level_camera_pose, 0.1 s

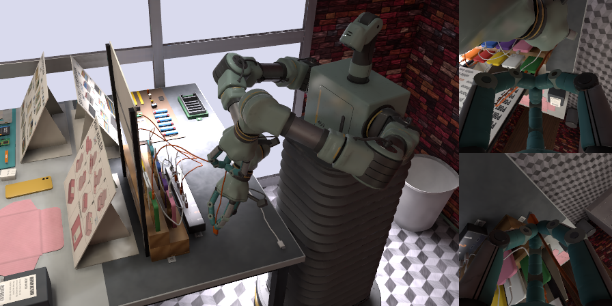R -7 931 948, -37 88 -29, -72 -47 -51, 0, tips 0 -5 146, 10 5 148, -7 4 148. L 9 728 943, -30 90 32, 64 44 -63, 0, tips 0 7 134, 7 -4 134, -7 -4 133. Base. Camera 1116, 2 59 81, 100 -3 0
R498733487463588471428453449000t500500500i500500500m500500500 L502682486470590532564544437000t500500500i500500500m500500500 B500500500

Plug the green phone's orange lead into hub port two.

R498732487465587464427451453000t500508496i487494493m513493493 L501684489t500493495i492505494m509504494
